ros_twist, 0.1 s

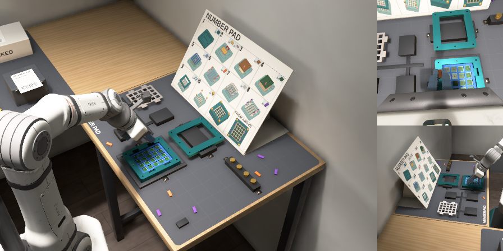R 375 273 53, 52 12 -84, 21 -98 -1, 7. Camera 134 -634 985, 27 67 -69, 93 -38 0

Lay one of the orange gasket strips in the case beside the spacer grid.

twist: {linear: {x: 0.000, y: 0.000, z: 0.000}, angular: {x: 0.00, y: 0.00, z: 0.00}}
gripper: {position: 0.000}
